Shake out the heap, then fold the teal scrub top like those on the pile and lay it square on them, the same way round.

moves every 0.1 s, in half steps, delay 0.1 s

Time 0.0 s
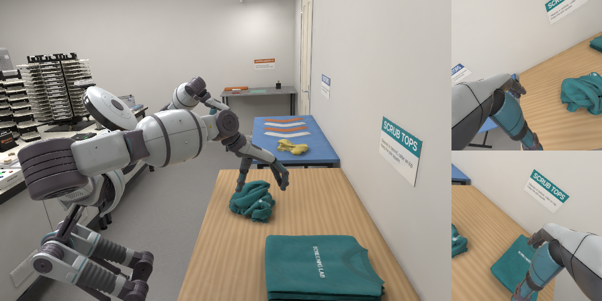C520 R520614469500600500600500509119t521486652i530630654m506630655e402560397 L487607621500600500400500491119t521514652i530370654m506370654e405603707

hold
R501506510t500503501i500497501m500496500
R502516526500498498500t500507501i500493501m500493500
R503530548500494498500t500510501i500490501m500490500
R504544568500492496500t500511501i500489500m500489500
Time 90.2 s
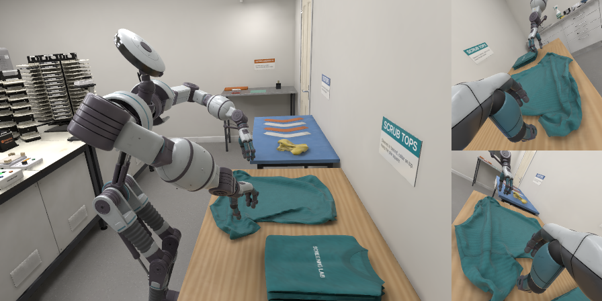C520 R510660511512598515563481576060t521518653i530598654m506598654e420542427 L523660654506598481469520593060t521482653i530402654m506402655e433579758

R580460499498508498500 L586460496502488500500
R582460501498508500500e546476525 L590460498502488498500
R582462501498508500500e544478525 L590460498502488498500
R582460501498508500500e546472529 L588460498502488498500
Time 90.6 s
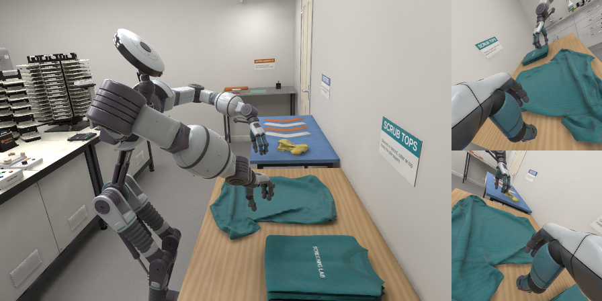C520 R526652511512598513567482572060t521518653i530598654m506598654e430535432 L540652653506598483461518590060t521482653i530402654m506402655e443581755

R576462499500508500500e546476531 L584462497502488500500
R566466500500506500500 L570468499500490500500
R548476501 L552476497500492498500
R524488500498502498500 L526488500
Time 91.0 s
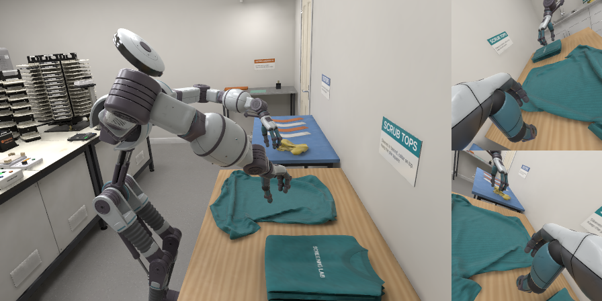C520 R542644511512599512570483569060t521518653i530598654m506598654e439530439 L557645653507598484455518587060t521482653i530402654m506402655e453581750

R506494500500502498500
hold
R498500500
hold
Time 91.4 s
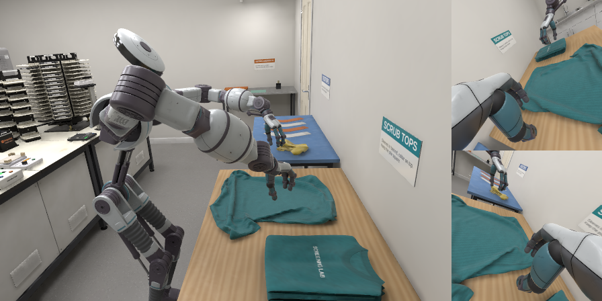C520 R545643511512599512571483568060t521518653i530598654m506598654e441529440 L561643653508598484453518586060t521482653i530402654m506402655e455581749

B504500500
B515501500
B531503500
B546504499
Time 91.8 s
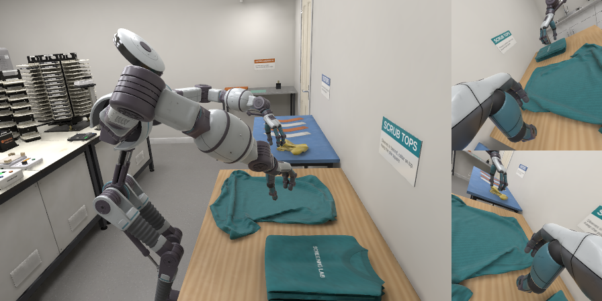C520 R546642511513598512571482568060t521518653i530598654m506598654e443529440 L562642653509598484453518586060t521482653i530402654m506402655e457581749

B556505499
B560506499
B556506500
B546504500
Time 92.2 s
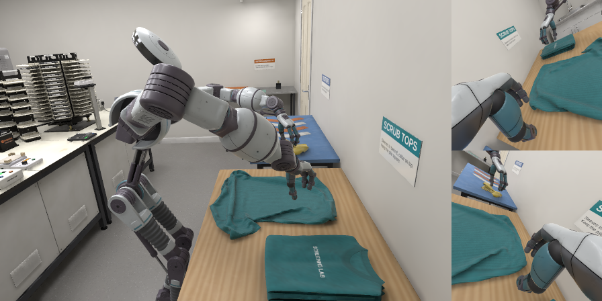C520 R568643511512598512571483568060t521518653i530598654m506598654e463529439 L584644652508598484453518587060t521482653i530402654m506402655e478581749

L492494501500500500500 B530503500
B513501500
hold
hold
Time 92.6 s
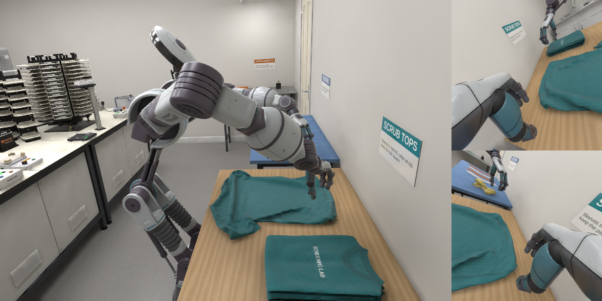C520 R583644510512599512571483568060t521518653i530598654m506598654e478529439 L599644652507599484453517587060t521482653i530402654m506402655e493581748

hold
hold
hold
hold
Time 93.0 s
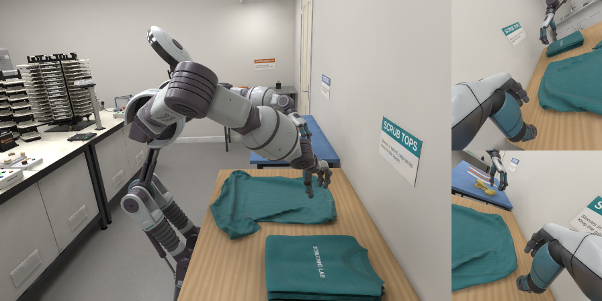C520 R580642510513598512571482568060t521518653i530598654m506598654e477529439 L596643652508598484453518587060t521482653i530402654m506402655e491581748

hold
hold
hold
hold
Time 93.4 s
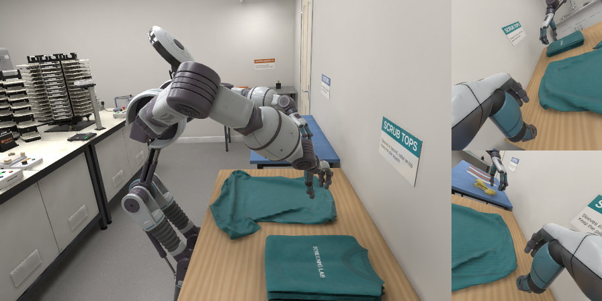C520 R581643510513598512571483568060t521518653i530598654m506598654e477529439 L597643652508598484453518587060t521482653i530402654m506402655e492581748

R502508500 L502510500e498520500
R500526500500500502500e511506509 L500526500500500502500e498554500
R498544500e519514513 L498546500e496590500
R498556502e519526511 L498556502e496610498
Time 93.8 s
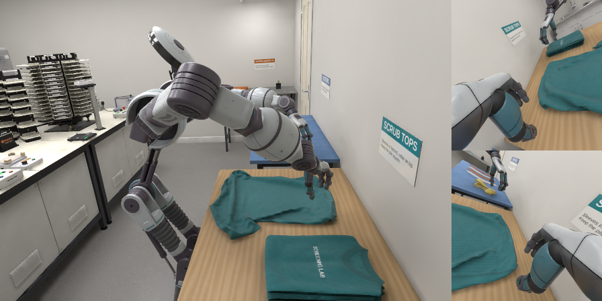C520 R581645510512599512571483568060t521518653i530598654m506598654e478530440 L597645652508598484453517587060t521482653i530402654m506402655e492585748

R502556502500500500500e517532509 L502556502e494610496
R500552500e514534507 L500552500e496598496
R500542498e508532505 L500544498e498586496
R500538500e506530504 L500538500e498582496
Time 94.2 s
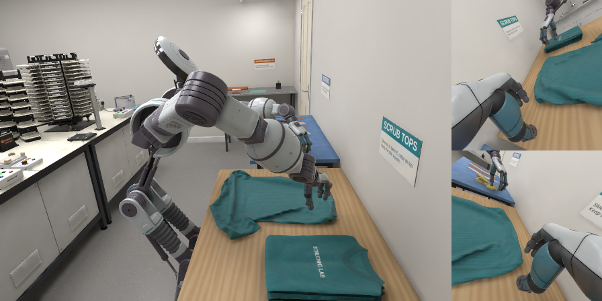C520 R581657511511599512572484568060t521518653i530598654m506598654e482537441 L597657652507599484453517587060t521482653i530402654m506402655e491607748

R500538500e508530507 L500538500e498584494
R502534502500500498500e506526506 L502534500e499586492
R502522500e501516508 L504522500500500498500e501582490
R502508500e501502508 Le499562490
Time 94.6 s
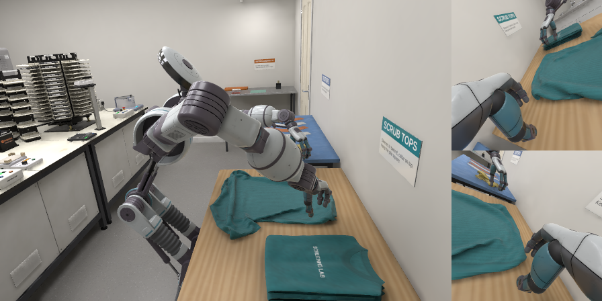C520 R581664510512599512571483568060t521518653i530598654m506598654e483543442 L597665652507598484453517587060t521482653i530402654m506402655e490624746

Re500498504 L500498500
hold
R498504498500500500500
hold
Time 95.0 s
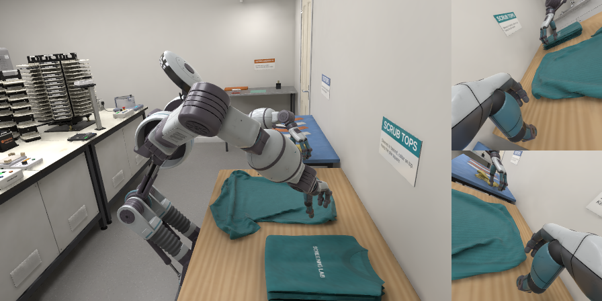C520 R581665511512599512571483568060t521518653i530598654m506598654e483543443 L597665652508598484453518587060t521482653i530402654m506402655e490631745

Rt500502500 Lt500498500m500501500
R500502504498496500500t500505500i500496500m500496500 L498502494502502500500t500494500i500504500m500504500
R500504506498490502500t500506500i500495500m500495500 L497504486504508500500t500493500i500505500m500505500
R499508512496482504500m500495500 L494508472506516500500m500506500
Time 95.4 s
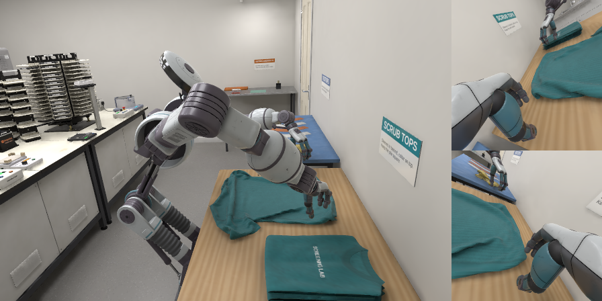C520 R581665510513599512571483569058t521519653i530597654m506597654e483543443 L597665651508599485454517587057t521480653i530402654m506403655e490632745

R501512514494474504500t500499500i500501500m501500500e538486531 L495512460506522502500t500496500i500505500m500505500
R501512518492470503500t500509499i500495499m500497499e544484537 L493512451508526503500t500501500i500501500m500501500
R501512518492468505500t500500501i500499500m500498500e544488537 L491512451510526503500t501492498i500506499m500503499
R499514520492468505500t500503500i500498500m500498500e544494537 L489512451510526503500t500499500i500501500m500501500
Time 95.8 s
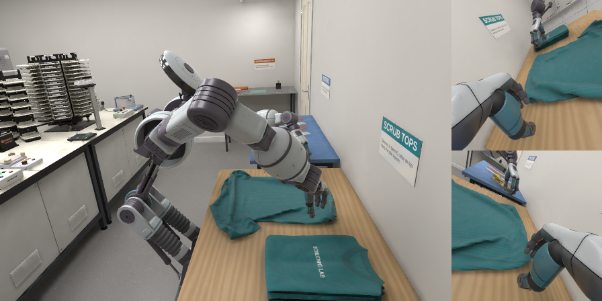C520 R581667513509599509559487580050t521523653i530594654m506594654e489541448 L596667644505599488466513593046t521475653i530408654m506409655e497635740

R499512520494468506500t501512498i500492499m500495499e542500533 L489510449510526503500t500496500i500502500m500502500
R499512520494468506500t500499500i500499500m500500501e537506524 L491512449510528503500t500489498i500507499m500505499
R501510518492468505500t500497500m500501500e533512518 L491510449508526501500t500499500i500501500m500501500
R501514518492468505500i500504501m500502501e533518516 L491514451508526503500t500504500m500499500
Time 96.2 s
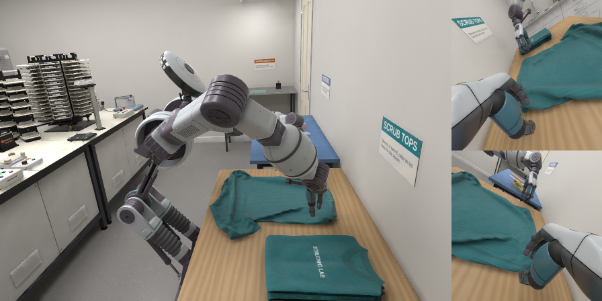C520 R580669517504600505540494592036t522532652i530587654m506589654e497541455 L594669634502600494484506599038t522470653i530412654m506412654e506639732

R499514518492470503500e529522512 L489514453510526503500i500496501
R499520514494478504500e522530501 L492520463508520503500
R499528508e515538491 L497528480
R500538502e509546483 L498538494
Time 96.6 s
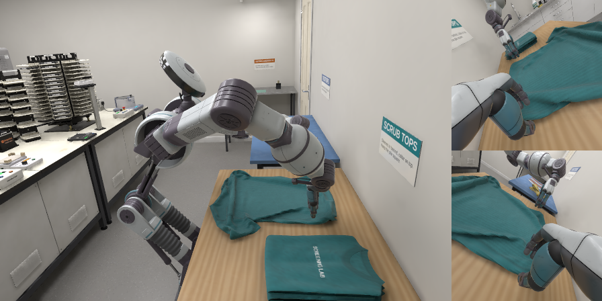C520 R580672520500600500521500598046t521525653i530591655m506591655e503545457 L592673625500600500501500600042t521473653i530411655m506411654e514641724

R500540502e505542482 L498540498
R500540502 L498540498
R500540502 L500540496
R500534502 L500536498
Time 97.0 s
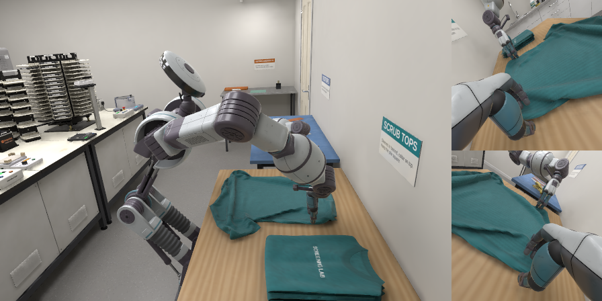C520 R580680521500600500520500598046t521525653i530591655m506591655e505553454 L591680624500600500502500600043t521474653i530411655m506411654e513644723

R500528500 L500528498
R500516500 L500516500
hold
hold
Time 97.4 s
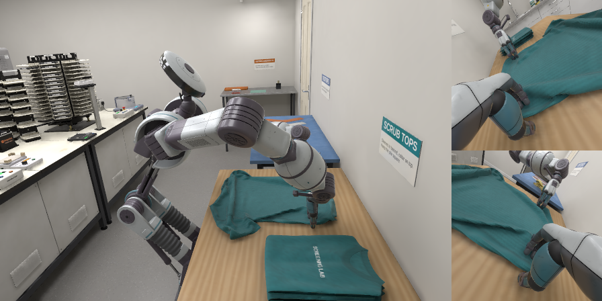C520 R580685521500600500520500598046t521525653i530591654m506590654e506557454 L592686624500600500502500600042t521474653i530411655m506411654e513647722

R500506500500498500500m500501500
hold
hold
Rm500502501
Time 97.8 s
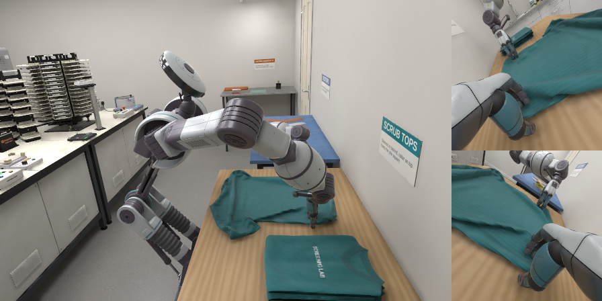C520 R580686521501600500519499598045t521525653i530591654m506590654e506557454 L591686624500600500502500600042t521474653i530411655m506411654e512647722

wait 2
Rm500502501
Ri500501500
Rm500503501 Lm500499501
hold
Ri500501501m500503502
Rt500502500i500499500m500499501 Lt500498500i500502500m500502500
R500504500t500504500i500496500m500496500 L500504498t500496500i500505500m500505500
Ri500495500m500495500 L500504496m500506500
Rt500504500i500495500m500495500 Lt500496500i500505500m500505500
Rt500503500i500495500m500496500 L500502496t500497500i500505500m500505500
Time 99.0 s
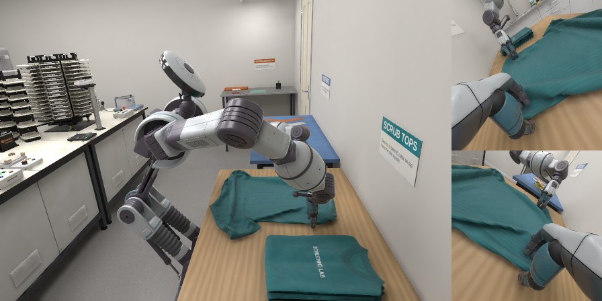C520 R580686521501600501519499598040t522528653i530588655m506588654e506557454 L591686624500600500502500600036t522471653i530414655m506415655e513647722

Rt500503500i500495500m500496500 L500502496t500497500i500505500m500505500
Rt500503500i500495500m500496500 L500504496t500497500i500505500m500505500
Rt500503500i500495500m500496500 L502504496t500497500i500505500m500505500
Rt500503501i500494500m500496501 L502502496t500497500i500505500m500505500
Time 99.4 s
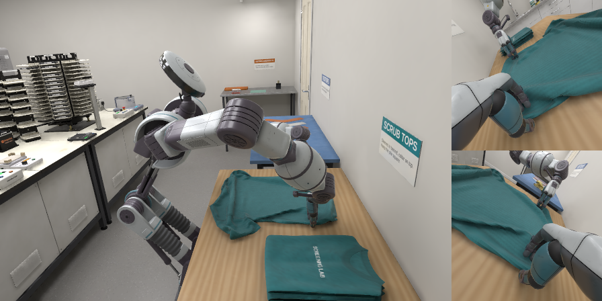C520 R580686521500600501519499598032t522531653i530584655m506583654e506557454 L591686623500600500502500600027t522467653i530420655m506421654e513647722

R500504500t499503501i500494500m500496501 L500502496t500497500i500506500m500505500
Rt499504500i500494500m500495500 Lt500496500i500506500m500505500
Rt500506500i500493500m500494500 L500504496i500506500m500505500
Rt500506500i500493500m500495500 Lt499496500i500506500m500505500
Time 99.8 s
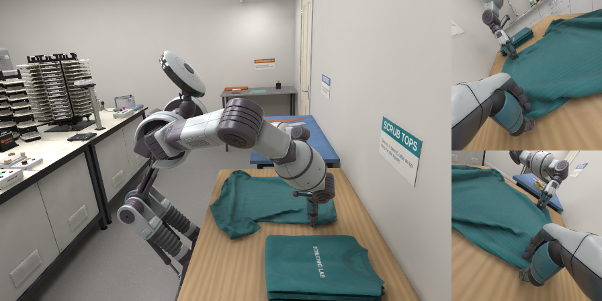C520 R580685521500600500519499598023t521534654i530578655m506578655e506557454 L591686622500600500502500600017t522464653i530426655m506427654e513647721

Rt500505500i500493500m500495500 L500502496t499496500i500506499m500505500
Rt500506500i500492500m500495500 L500502496t500496500i500506499m500505500
R500506500t500506500i500492499m500495500 Lt500496500i500506500m500505500
Rt500506500i500491499m500495500 L502502496t500496500m500505500
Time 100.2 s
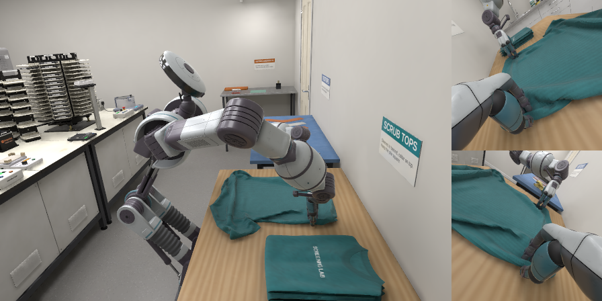C520 R580685521500600500519500598010t521541654i530571656m506572655e506557454 L591686621500600500502500600006t521459653i530433654m506433654e513647721

Rt500506500i500492499m500495500 L502502496t500495500i500505499m500505500
Rt500508499i500497499m500495500 L500504496t500495500i500504499m500504500
Rt500509499i500499499m500494500 Lt500494500
Rt500504498m500494499 Lt501489497i500508497m500503498
